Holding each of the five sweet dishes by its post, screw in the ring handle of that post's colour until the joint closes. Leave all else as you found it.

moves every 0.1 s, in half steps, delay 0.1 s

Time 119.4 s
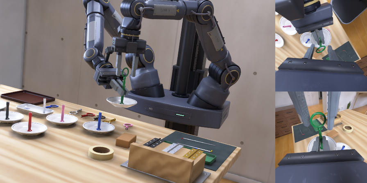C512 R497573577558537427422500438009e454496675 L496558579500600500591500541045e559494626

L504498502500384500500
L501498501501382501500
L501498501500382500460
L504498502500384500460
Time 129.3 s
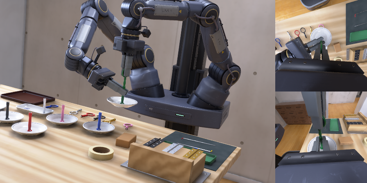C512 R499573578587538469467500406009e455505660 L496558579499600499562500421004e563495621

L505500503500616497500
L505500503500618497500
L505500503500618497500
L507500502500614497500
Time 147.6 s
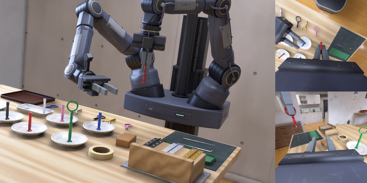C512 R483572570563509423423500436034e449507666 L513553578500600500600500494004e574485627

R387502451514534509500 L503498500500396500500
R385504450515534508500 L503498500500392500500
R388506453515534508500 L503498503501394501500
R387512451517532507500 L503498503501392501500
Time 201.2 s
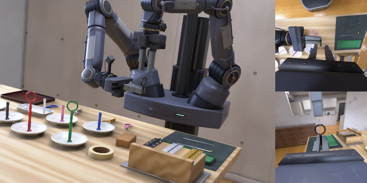C512 R513569577581498442442499419006e459505655 L513551578500600500581500441025e575486625

hold
hold
hold
L503508500499500501495
L503520500497500500500
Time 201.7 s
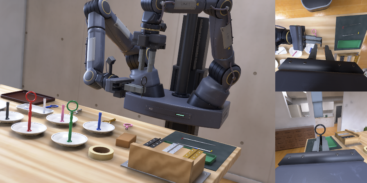C512 R514568577580497440440499420006e459505655 L513551578500600500581500441025e575486625

L503536500497500500500
L501548501
L501548501
L501538501
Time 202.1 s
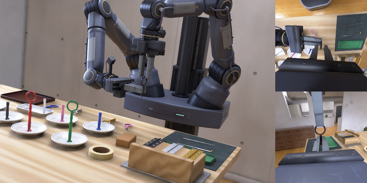C512 R514568577580497441441499420006e459505655 L513560578500600499581499441020e575486624

L501520501
hold
hold
L503498500500500500480
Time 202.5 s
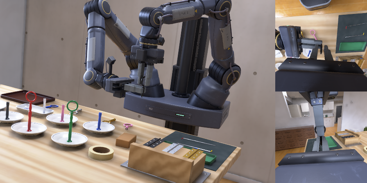C512 R514568577580497441441499420006e459505655 L513564577500600499581499441020e575487623

hold
hold
hold
hold
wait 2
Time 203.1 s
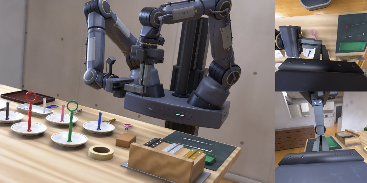C512 R514568577580497441441499420006e459505655 L513564577500600499581499441004e575487623

hold
R501498501500500500520
hold
hold
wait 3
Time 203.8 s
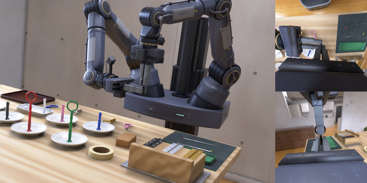C512 R514568577580497441441499420025e459505655 L513564577500600499581499441004e575487623

hold
hold
R497502505 L503490503
R488506513 L503478503
R479512519500500500508 L501460501
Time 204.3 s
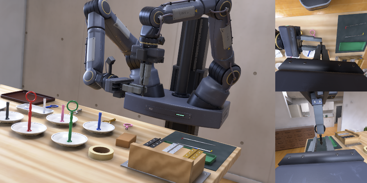C512 R513569577580497441441499420026e459505655 L513563577500600499581499441004e575487623

R473514521 L501448501
R466512517501502501500 L501452501
R464506508503504503500 L503472503500496500500
R449502497504510504500 L501488501500484500500
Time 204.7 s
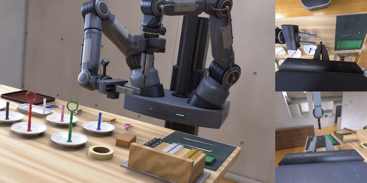C512 R505572581579498439439500421026e456506658 L513553577500600499581499442004e576485625

R433500490504514507500 L501498501500466500500
R410498486505516509500 L501500501500442500500
R392500487508520509500 L503500503500420500500
R382500485511522509500 L503498503500404500500
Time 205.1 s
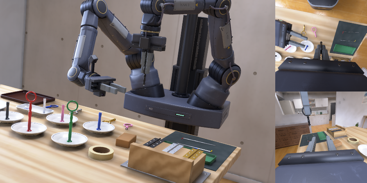C512 R488572578572505431431499428034e454504662 L513553578501600499597499476004e574485627

R379500485509524510500 L501498501500396503500
R381500483509524510500 L501498501500394503500
R380502486511524509500 L503498500501394501500
R380500486512522508500e496504501 L504498502500394500500
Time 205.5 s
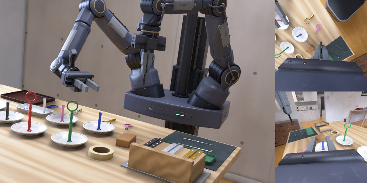C512 R463572575559515421420499440034e452504666 L513553578501600500588499548004e570485630

R380502486512522508500e495508497 L504498502500394500500
R379500485511524509500e492512494 L503500503499392501500
R380502486509524508500 L501500501499394501500
R383504486511524506500 L503498500499396501500
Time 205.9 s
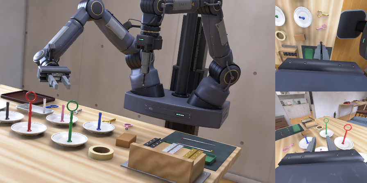C512 R437573572545524414412499453034e450506665 L513553578501600500531500595004e567485634

R379508487512524505500 L503498500500398503500
R382516488512524505500 L503498500501414501500
R386526486512522505500 L503498503500432500500
R401534489510518505500 L501498501500456500500
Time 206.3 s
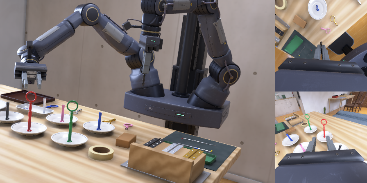C512 R412577569530533411405500468034e446514663 L513553578500600500470500595004e564485637

R421536493507514505500 L501498501500478500500
R445532495504510502500 L504500502500494500500
R468524497
R486514499
